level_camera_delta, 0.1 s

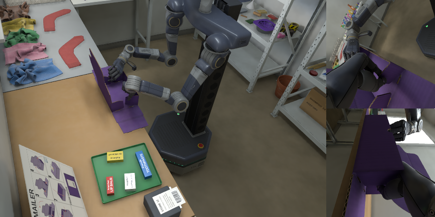R -230 1040 1216, -73 49 -48, 33 -36 -87, 0, tips 16 48 120, 23 59 121, 6 44 75, -10 40 66, -21 39 60. L -91 1025 1056, -23 97 1, -3 0 -100, 0, tips 16 -39 124, 17 -50 125, 6 -46 63, -10 -42 56, -22 -42 51. Base. Camera 1087, 7 72 69, 100 -10 0

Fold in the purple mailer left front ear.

R500503500500500500500t504517491i498483492m500500500r500500500l499500499 L500500500500500500500t503469485i507530482m500500500r500500501l500500500 B500500500
